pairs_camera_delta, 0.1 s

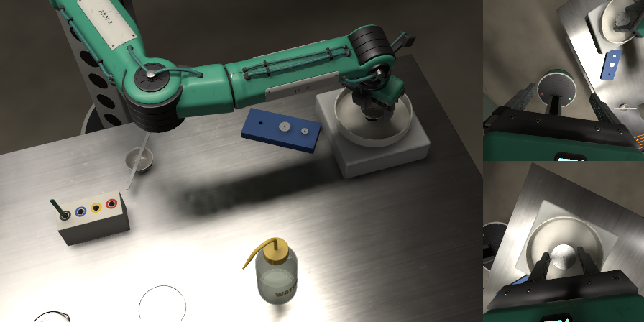R 267 -110 1256, 23 36 90, 77 50 -40, 56. L 131 -441 1221, 6 55 83, -42 77 -48, 110. Camera 1097, -6 -55 -83

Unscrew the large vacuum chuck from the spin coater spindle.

R: position x=+0 y=+1 z=+0 rotation rx=+1.6 ry=+10.4 rz=+15.2 | L: position x=+0 y=+0 z=+0 rotation rx=-0.1 ry=+0.1 rz=+0.0
